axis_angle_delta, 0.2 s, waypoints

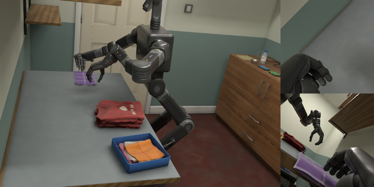R 424 -306 -3, -1 83 -56, 0 56 83, 51, tips 15 14 124, 21 80 126, 4 80 126, -13 80 122, -27 82 109. L 387 166 118, 7 -1 -100, -98 17 -7, 31, tips 15 -24 124, 21 -69 125, 4 -69 125, -13 -70 122, -28 -72 109. Base. Camera 593 1815 784, -26 -88 -40, -96 23 13

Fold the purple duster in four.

right position: 0.0 0.6 -0.1; rotation: 0.99 0.14 0.02 0.2; gripper: 5.6; thumb: 0.0 -0.3 0.0; index: 0.0 0.3 0.0; middle: 0.0 0.2 0.0; ring: 0.0 0.3 0.0; little: 0.0 0.3 0.0
left position: 0.0 0.0 0.0; gripper: 3.1; thumb: 0.0 -0.1 0.0; index: 0.0 0.0 0.0; middle: 0.0 0.0 0.0; ring: 0.0 0.0 0.0; little: 0.0 0.0 0.0
base: 0.0 0.0 0.0
